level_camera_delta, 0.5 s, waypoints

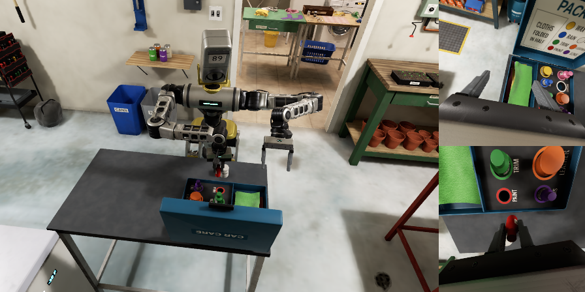R 27 916 899, 0 100 0, -100 0 -7, 25. L 252 751 758, -6 79 -61, -100 0 10, 90. Base. Camera 1040, 2 65 76, 100 -4 0

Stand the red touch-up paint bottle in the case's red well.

R511515458500500500497
